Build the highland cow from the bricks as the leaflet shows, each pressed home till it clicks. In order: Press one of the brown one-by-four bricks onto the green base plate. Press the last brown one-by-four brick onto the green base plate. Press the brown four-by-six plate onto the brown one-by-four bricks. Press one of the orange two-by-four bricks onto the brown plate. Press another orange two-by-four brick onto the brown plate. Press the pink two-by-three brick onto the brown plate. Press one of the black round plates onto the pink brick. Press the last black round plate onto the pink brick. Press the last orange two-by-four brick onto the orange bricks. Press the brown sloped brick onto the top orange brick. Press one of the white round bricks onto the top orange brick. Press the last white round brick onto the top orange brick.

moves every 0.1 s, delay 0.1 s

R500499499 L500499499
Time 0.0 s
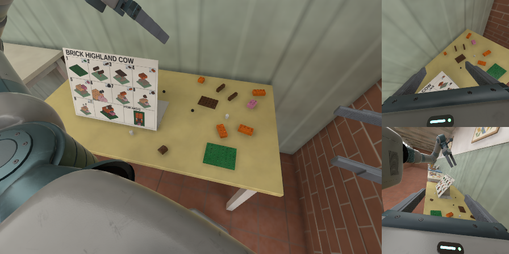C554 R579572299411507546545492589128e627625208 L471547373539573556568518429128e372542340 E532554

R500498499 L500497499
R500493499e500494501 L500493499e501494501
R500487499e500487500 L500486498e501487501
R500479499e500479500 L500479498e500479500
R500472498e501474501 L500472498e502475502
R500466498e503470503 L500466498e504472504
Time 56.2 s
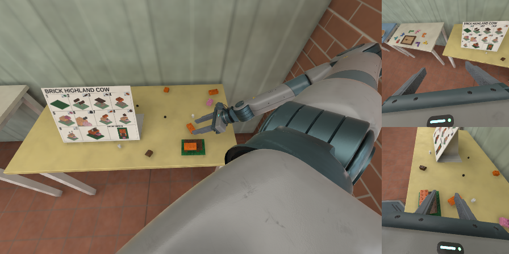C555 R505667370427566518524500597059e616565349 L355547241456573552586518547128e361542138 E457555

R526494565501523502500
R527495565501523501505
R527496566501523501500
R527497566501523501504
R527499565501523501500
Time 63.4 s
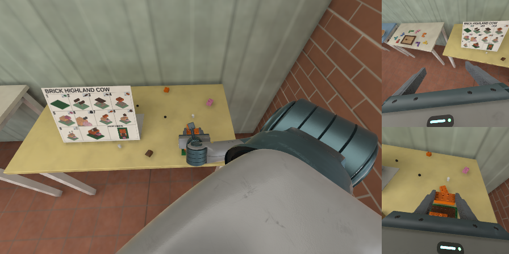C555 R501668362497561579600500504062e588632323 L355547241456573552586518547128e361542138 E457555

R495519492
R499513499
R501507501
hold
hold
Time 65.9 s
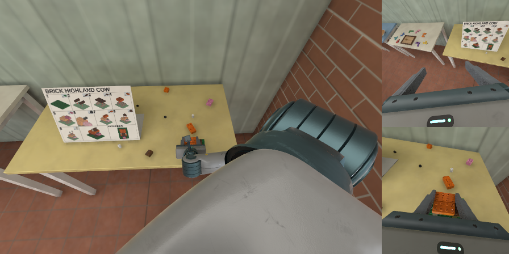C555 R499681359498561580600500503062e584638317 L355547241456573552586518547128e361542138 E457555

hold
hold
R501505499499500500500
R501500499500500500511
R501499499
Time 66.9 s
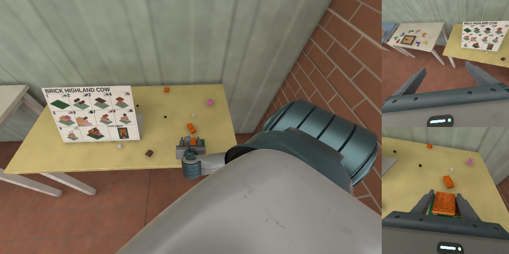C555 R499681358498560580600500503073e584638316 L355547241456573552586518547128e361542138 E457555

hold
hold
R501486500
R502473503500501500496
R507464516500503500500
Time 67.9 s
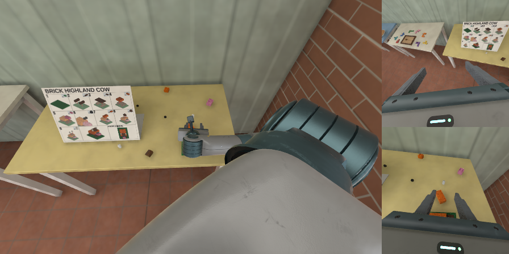C555 R505667374506561579600499492060e585633325 L355547241456573552586518547128e361542138 E457555

R529492566499512501500
R529495566499511501496
R529498566499511501500e502485519
R529501566499511500496
R529504565499512500500
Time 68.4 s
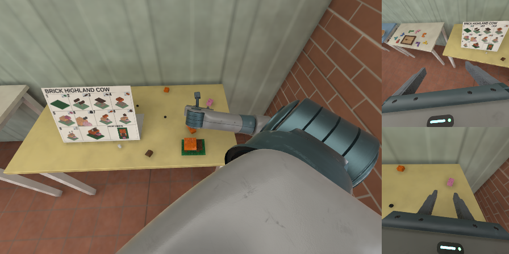C555 R518665404520563575597500474048e587624336 L355547241456573552586518547128e361542138 E457555

R529508565500511501500
R528513563500511501500
R527517560500511501500
R523522551499510501500
R519526541499508501500
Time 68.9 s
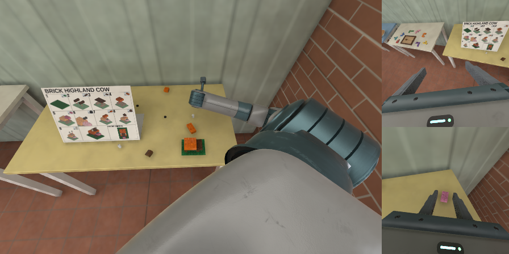C555 R528669428531564571592500460048e584621342 L355547241456573552586518547128e361542138 E457555

R513524526
R507519514500502500500
R504512505
R502507502
hold
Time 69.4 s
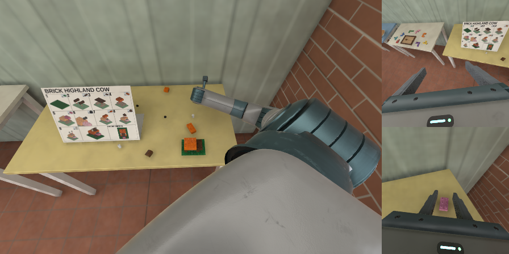C555 R532678437535564568589500455048e579622344 L355547241456573552586518547128e361542138 E457555

hold
hold
hold
R502508500500499500500
R503516501
R503523501500499500500
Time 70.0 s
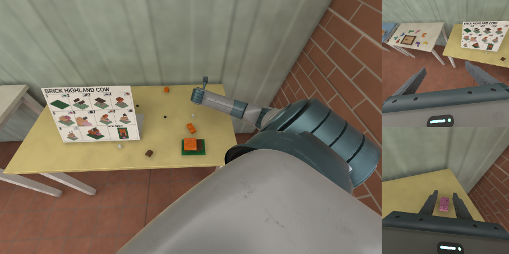C555 R533679437534564568589500455048e578622343 L355547241456573552586518547128e361542138 E457555

R501524501500499500494
R500521500
R500517499
R501510499
hold
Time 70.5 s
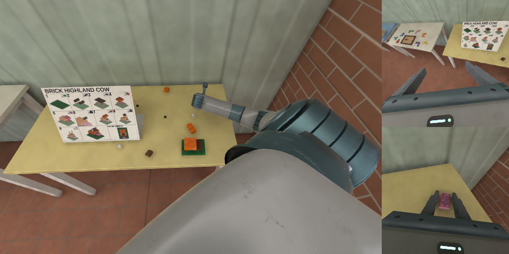C555 R533688438534564569590499456042e576625342 L355547241456573552586518547128e361542138 E457555

hold
R500500499500500500494
R500499500
hold
hold
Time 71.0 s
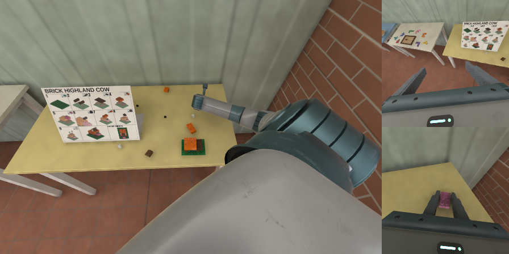C555 R533689438534564569590499456036e576625342 L355547241456573552586518547128e361542138 E457555

R501499499501500501464
hold
hold
R501499500500500500500
hold
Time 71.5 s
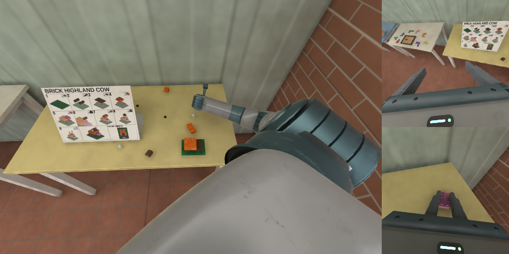C555 R533689438533564569590500456030e576625341 L355547241456573552586518547128e361542138 E457555

hold
hold
R500487499
R500474498500499500500
R499465494500493500500e521487502
R498465488500487500500
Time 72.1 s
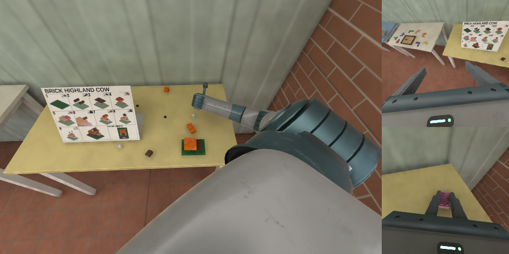C555 R533686438533564569590500456030e577624342 L355547241456573552586518547128e361542138 E457555

R496469481500481500500
R495473476500478500500
R493477472500477500500
R492481469500476500500
R492484468500476500500
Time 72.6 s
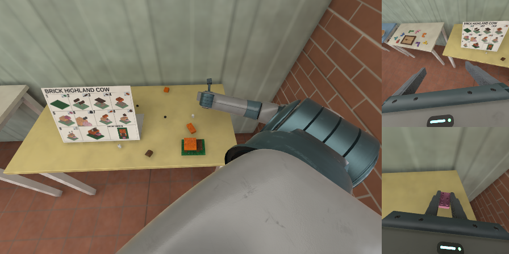C555 R531674431516564575598500479030e594614341 L355547241456573552586518547128e361542138 E457555

R492486467500476500500
R492489465499476500500
R491490464499475500500
R491491464499475500500
R491492464500476500500
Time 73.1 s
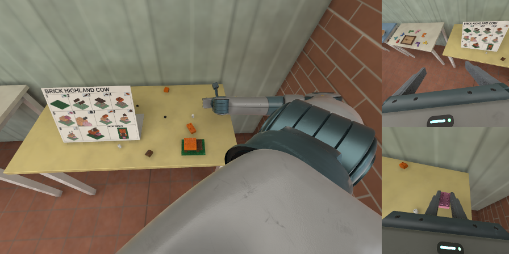C555 R527668417490564576599500513030e610597340 L355547241456573552586518547128e361542138 E457555

R491493464500476500500
R491494463500476500500e517457504
R491495463500476500500
R491496463499476500500
R491496463499476500500
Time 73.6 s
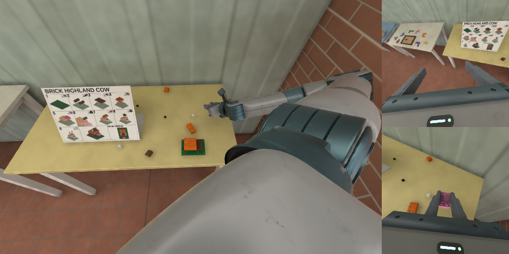C555 R523666403465564568589499546030e619579342 L355547241456573552586518547128e361542138 E457555

R491497463499475500500
R491498462500475500500
R491499462500475500500
R491499462500476500500
R491500462500476500500
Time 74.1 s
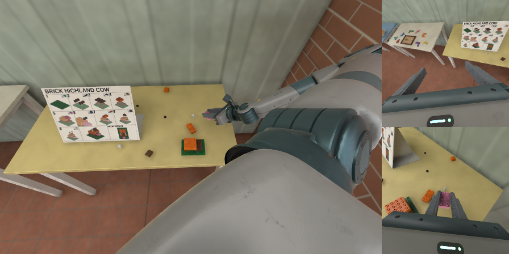C555 R519665388444564552568499574030e619564346 L355547241456573552586518547128e361542138 E457555

R491501461499476500500
R490502462499476500500
R490503462499475500500
R490504462500475500500
R490506461500475501500
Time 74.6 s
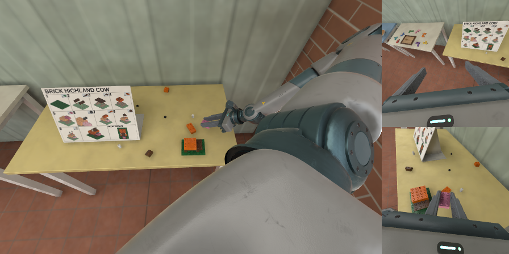C555 R515665372430564530539500592030e615555352 L355547241456573552586518547128e361542138 E457555

R490508464500476500500
R492512470500478499500e535562443
R492515475500479499500e530572439
R492516481500484500500e517567450
R491515487
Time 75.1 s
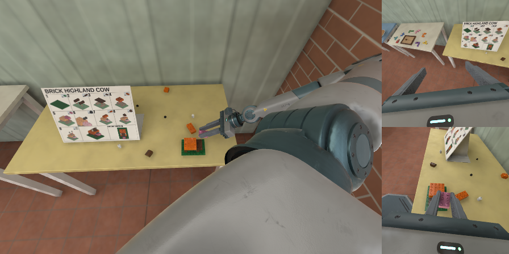C555 R511669359424565505507500600030e625571337 L355547241456573552586518547128e361542138 E457555

R493513494500495500500
R496508498500498500500
R499503499
hold
hold
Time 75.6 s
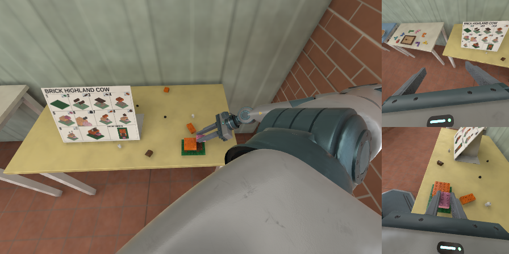C555 R508674356423564498497500600030e625584330 L355547241456573552586518547128e361542138 E457555

hold
hold
hold
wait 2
R501499495
R502499490
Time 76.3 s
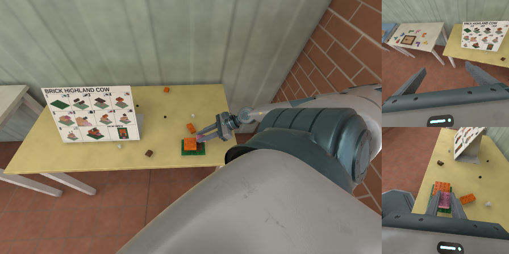C555 R508674356423564498497500600030e625583330 L355547241456573552586518547128e361542138 E457555

R502500488
R502502490
R501508494
R500512497
R499514499
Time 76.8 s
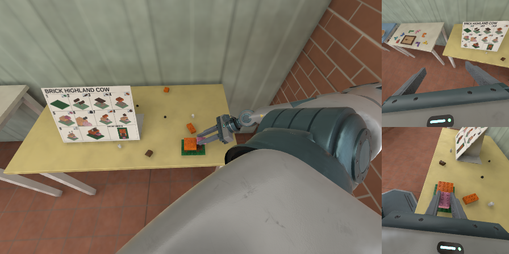C555 R509675353423564498497500600030e626583330 L355547241456573552586518547128e361542138 E457555

R499511499
R499508499
R500505499
R500504500
R501503500
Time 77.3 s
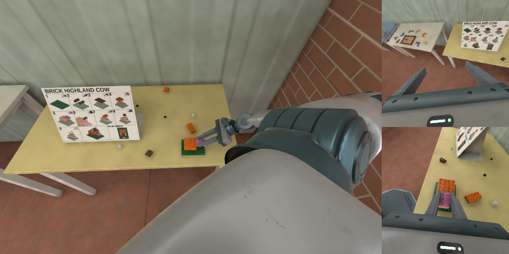C555 R508680352423564498497500600030e625589327 L355547241456573552586518547128e361542138 E457555

R501504500
R501505499
R500507499500500499500
R500508499
R500508499
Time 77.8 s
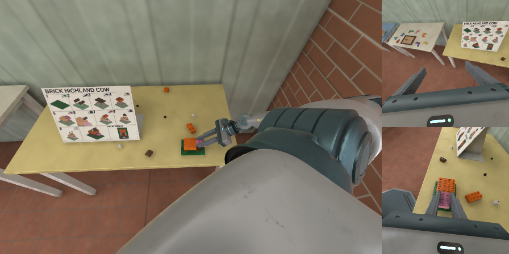C555 R508681353423564498497499600030e625590327 L355547241456573552586518547128e361542138 E457555

R501506499
hold
hold
R501503499
R501500499500500500511
R501499499
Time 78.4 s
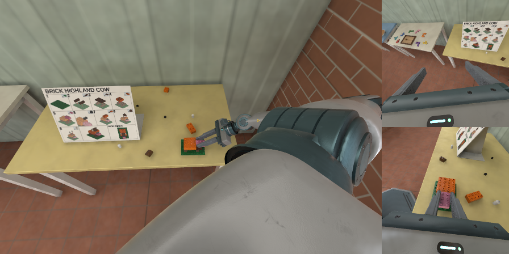C555 R508681353423564498498500600031e624590327 L355547241456573552586518547128e361542138 E457555

hold
hold
hold
R500499499
hold
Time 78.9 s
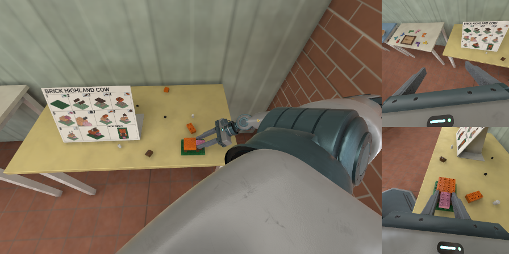C555 R508681352423564498498500600041e625590327 L355547241456573552586518547128e361542138 E457555

hold
hold
hold
R501486499
R499473501
R486465511500502500500e494466532
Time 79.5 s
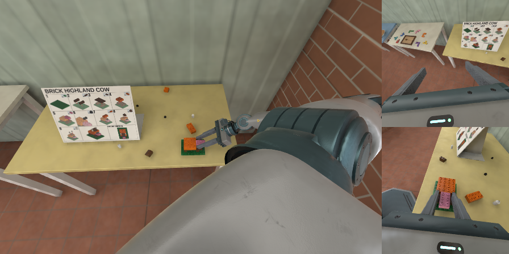C555 R508681352423564498498500600041e625589327 L355547241456573552586518547128e361542138 E457555

R470467522500505500497e488490524
R456472534500507501500e483523510
R449478540500509501500e477549498
R446484543500509501500
R444487544500509501500
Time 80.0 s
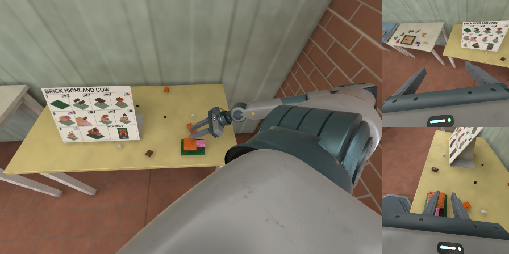C555 R494668363423564504505500600038e618594334 L355547241456573552586518547128e361542138 E457555

R444491544501509501500
R443492544501509501497
R443494544501509501500
R443495545500509500500
R443497544500509500500
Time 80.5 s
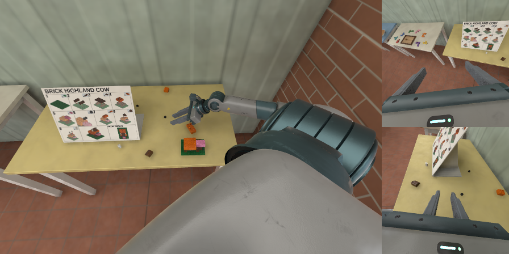C555 R473665380423563513516500599035e601612336 L355547241456573552586518547128e361542138 E457555

R444498544500509500500
R444499543501510501500
R444501543501509501497
R444503543501509501500
R444504544501509500500
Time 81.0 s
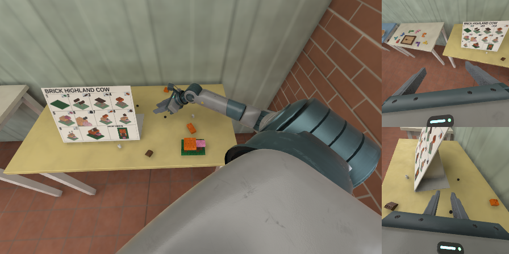C555 R449665398425563522528500596033e574626342 L355547241456573552586518547128e361542138 E457555

R444506543500509500500
R444508543500510500500
R445512541501509501500
R448516540501509501500
R455521534501508500500
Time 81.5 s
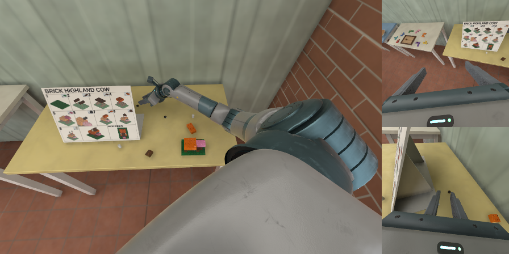C555 R426668416428562531540501592032e544629347 L355547241456573552586518547128e361542137 E457555

R464524527501507500500
R477522518501505500500
R488518510
R497512505
R500508502
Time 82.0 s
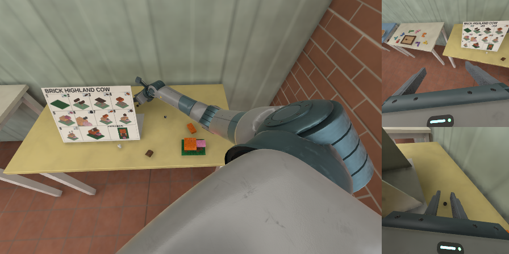C555 R411676427431562537547500588032e523626348 L355547241456573552586518547128e362542137 E457555

R501504501
hold
hold
hold
hold
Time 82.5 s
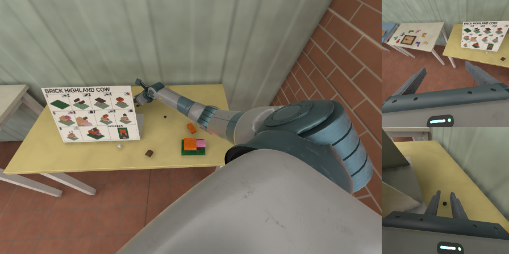C555 R410678428431562538548500588032e522626347 L355547241456573552586518547128e362542137 E457555

hold
hold
R502499500
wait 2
R503507502
R503515503
R503522503
R502522501500501500494
R502519500
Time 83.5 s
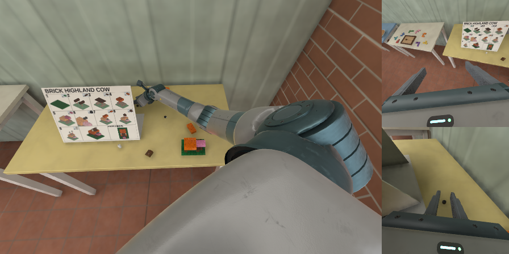C555 R411682429431561538548500588032e520626347 L355547241456573552586518547128e362542137 E457555

R502513500500500500494
R502509500
R501505500500500500496
hold
hold
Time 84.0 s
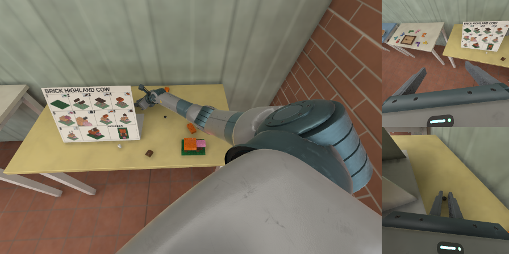C555 R411689429431562538548500588018e518626347 L355547241456573552586518547128e362542137 E457555

hold
R502499500500500500496
hold
R501499500500500500495
R501499499
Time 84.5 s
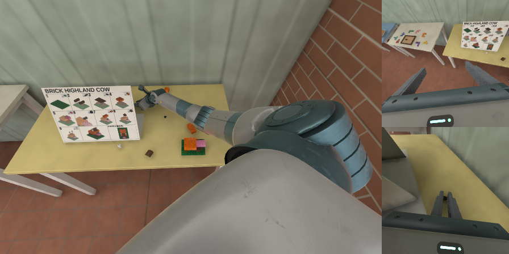C555 R411689429431562538548500588014e518626347 L355547241456573552586518547128e362542137 E457555

R501499499500500500497
hold
hold
hold
R501486500
R503474498
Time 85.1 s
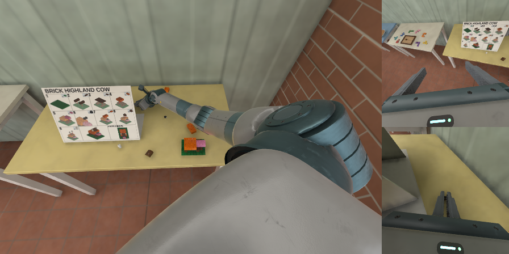C555 R411689429431562538548500588008e518626347 L355547241456573552586518547128e362542137 E457555

R512462492500498500500
R523460483500496500500
R537463474500494500500
R545468467500492501500
R551475463500492501500
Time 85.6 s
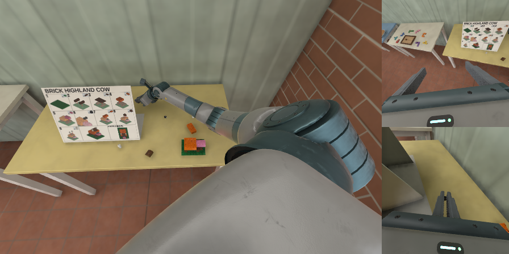C555 R421674422430562535544499590008e536629347 L355547241456573552586518547128e362542137 E457555

R553479461500491501500
R554483459499491501500
R554486459499491500500
R555489458499491500500
R555491459500491500500e566487489
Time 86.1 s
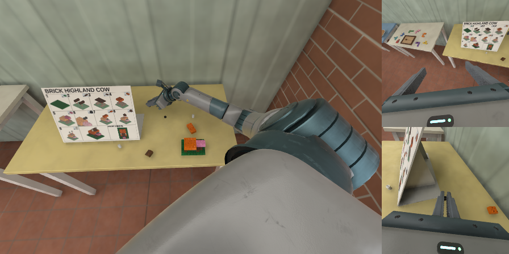C555 R440667408426562527534500594008e559628345 L355547241456573552586518547128e362542137 E457555

R556492458500491501500
R555494458499491501500
R555494458499491501500
R555496458499491500500
R556497458500491500500
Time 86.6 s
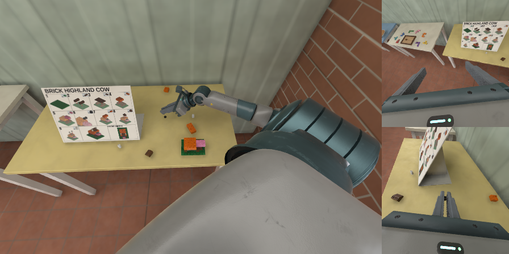C555 R462664391423562518523500597008e587621340 L355547241456573552586518547128e361542138 E457555

R556498459500491500500
R556499458500492501500
R555501458499492501500
R555502458499492500500
R554504458500491500500
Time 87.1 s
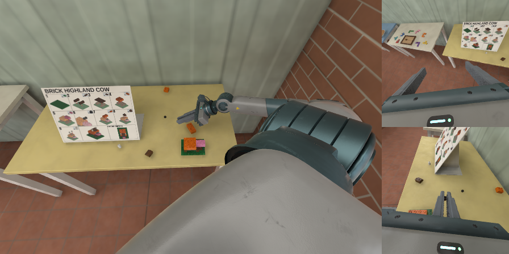C555 R485664374422561510512500599008e611603335 L355547241456573552586518547128e361542138 E457555

R553505458500491500500
R550508460500492500500e526451495
R542513464500493500500e521478482
R532518470500494500500e517503471
R518519480
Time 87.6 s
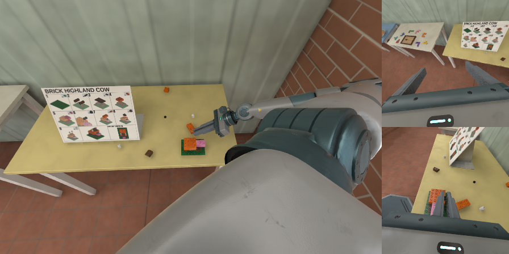C555 R505668358421562501501500600008e625581333 L355547241456573552586518547128e361542138 E457555

R507518489
R500512496
hold
hold
hold
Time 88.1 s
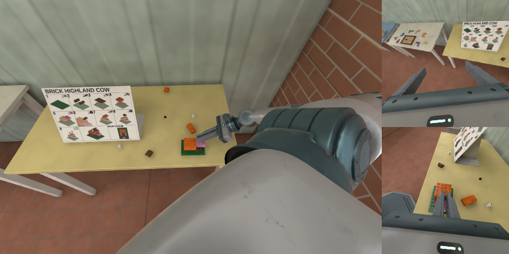C555 R508674354421561499498500600008e626587326 L355547241456573552586518547128e361542138 E457555

hold
hold
hold
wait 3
R504499494
R508499490
